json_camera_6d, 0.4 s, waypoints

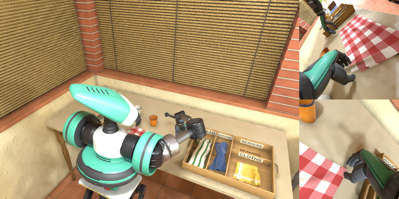R 211 273 1568, -13 96 26, 39 -19 90, 25, tips 15 27 124, 21 67 125, 4 67 125, -12 67 122, -27 69 110. L -130 202 1695, 2 85 53, -90 -22 37, 38, tips 15 -20 125, 21 -73 125, 4 -73 126, -13 -73 122, -27 -75 110. Base. Camera 1915, -1 -84 -54
{"right": {"position": [0.211, 0.273, 1.568], "rotation": [-0.909, -0.222, 0.352, 0.394, -0.186, 0.900], "gripper": 0.025, "thumb": [0.015, 0.027, 0.124], "index": [0.021, 0.067, 0.125], "middle": [0.004, 0.067, 0.125], "ring": [-0.012, 0.067, 0.122], "little": [-0.027, 0.069, 0.110]}, "left": {"position": [-0.130, 0.202, 1.695], "rotation": [-0.429, 0.488, -0.761, -0.903, -0.217, 0.370], "gripper": 0.038, "thumb": [0.015, -0.020, 0.125], "index": [0.021, -0.073, 0.125], "middle": [0.004, -0.073, 0.126], "ring": [-0.013, -0.073, 0.122], "little": [-0.027, -0.075, 0.110]}, "base": [0.000, 0.000, 0.000]}

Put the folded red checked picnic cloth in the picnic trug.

{"right": {"position": [0.210, 0.260, 1.561], "rotation": [-0.943, -0.177, 0.282, 0.326, -0.312, 0.893], "gripper": 0.027, "thumb": [0.015, 0.024, 0.124], "index": [0.021, 0.069, 0.125], "middle": [0.004, 0.069, 0.125], "ring": [-0.012, 0.069, 0.122], "little": [-0.027, 0.071, 0.110]}, "left": {"position": [-0.131, 0.190, 1.687], "rotation": [-0.428, 0.487, -0.761, -0.904, -0.217, 0.370], "gripper": 0.038, "thumb": [0.015, -0.020, 0.125], "index": [0.021, -0.073, 0.125], "middle": [0.004, -0.073, 0.126], "ring": [-0.013, -0.073, 0.122], "little": [-0.027, -0.076, 0.110]}, "base": [0.000, 0.000, 0.000]}
